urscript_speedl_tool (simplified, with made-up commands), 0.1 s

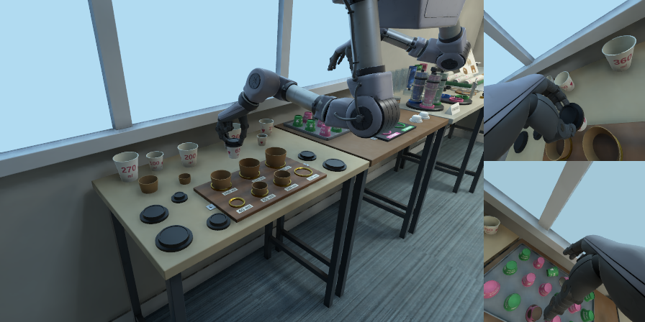R 449 234 1433, 0 100 0, -64 0 77, 96, tips 15 -12 123, 26 105 124, 5 106 125, -16 106 122, -40 102 103. L -29 375 943, 0 100 1, 90 0 -44, 35, tips 15 -20 124, 23 -71 125, 5 -70 124, -12 -43 56, -28 -40 51. Base. Camera 514, 0 44 90, 100 0 0

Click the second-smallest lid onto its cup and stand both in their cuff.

right: speedl(in_tool([0.000, 0.000, 0.000, 0.00, 0.00, 0.00]), a=5)
right: rq_move(0)
right: set_thumb([0.000, 0.000, 0.000])
right: set_index([0.000, 0.000, 0.000])
right: set_middle([0.000, 0.000, 0.000])
right: set_ring([0.000, 0.000, 0.000])
right: set_little([0.000, 0.000, 0.000])
left: speedl(in_tool([-0.122, 0.191, -0.001, -0.05, 0.03, -0.14]), a=5)
left: rq_move(201)
left: set_thumb([0.000, 0.000, 0.000])
left: set_index([0.000, 0.000, 0.000])
left: set_middle([0.000, 0.000, 0.000])
left: set_ring([0.000, 0.000, 0.000])
left: set_little([0.000, 0.000, 0.000])
set_base([0.000, 0.000, 0.00])
